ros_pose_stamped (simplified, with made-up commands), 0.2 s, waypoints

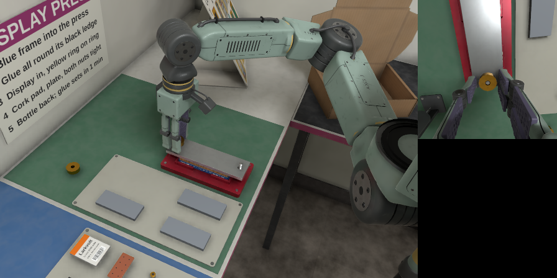R 664 69 62, 0 0 -100, -20 98 0, 38. Base. Camera 222 516 661, 45 -57 -69, -75 -66 6
pose: {position: {x: 0.6643, y: 0.0694, z: 0.0620}, orientation: {x: 0.103, y: -0.995, z: 0.000, w: 0.001}}
gripper: {position: 0.0378}
base: {forward: 0.0000, left: 0.0000, turn_left: 0.000}

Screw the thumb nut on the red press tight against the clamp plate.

pose: {position: {x: 0.6643, y: 0.0694, z: 0.0620}, orientation: {x: 0.353, y: -0.936, z: 0.001, w: 0.001}}
base: {forward: -0.0001, left: 0.0000, turn_left: 0.000}
